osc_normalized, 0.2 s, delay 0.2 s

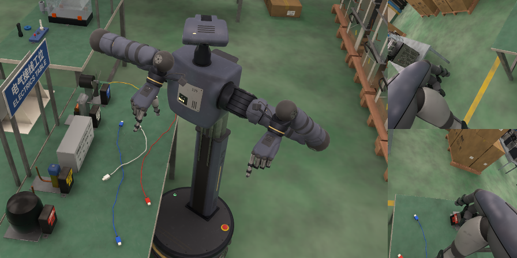R 442 46 551, 0 0 -100, 100 0 0, 72, tips 15 -12 123, 15 106 124, 6 44 74, -10 40 66, -21 39 60. L 292 432 470, 0 0 -100, -100 0 0, 72, tips 15 12 123, 15 -106 124, 6 -44 74, -10 -40 66, -21 -39 60. Base. Camera 1253 789 1481, -63 -42 -66, -60 79 7

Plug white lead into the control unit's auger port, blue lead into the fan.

[0.000, 0.000, 0.000, 0.000, 0.000, 0.000, -0.49, 0.000, 0.000, 0.000, 0.000, 0.000, 0.000, 0.000, 0.000, 0.000, 0.000, 0.000, 0.000, 0.000, 0.000, 0.000, 0.000, 0.000, 0.000, 0.000, 0.000, 0.000, -0.49, 0.000, 0.000, 0.000, 0.000, 0.000, 0.000, 0.000, 0.000, 0.000, 0.000, 0.000, 0.000, 0.000, 0.000, 0.000, -0.007, 0.000, -0.048]
